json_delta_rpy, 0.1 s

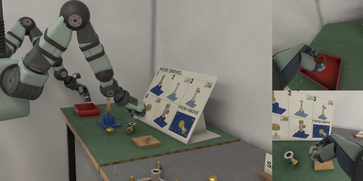R 479 -329 106, 42 42 -80, 72 -70 1, 17, tips 12 19 104, 12 60 105, 5 37 54, -8 34 48. L 531 136 81, 26 -42 -87, -85 -53 0, 18, tips 12 -18 104, 13 -58 105, 5 -38 53, -9 -36 47. Base. Camera -289 -1190 442, 65 73 -20, 75 -66 1

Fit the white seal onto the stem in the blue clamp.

{"right": {"position": {"x": 1.5, "y": 20.0, "z": 9.6}, "rotation": {"roll": 0.0, "pitch": 0.0, "yaw": 2.8}, "grip": 0.03}, "left": {"position": {"x": 0.2, "y": 2.9, "z": -1.9}, "rotation": {"roll": 0.1, "pitch": 0.0, "yaw": 0.2}, "grip": 0.03}}
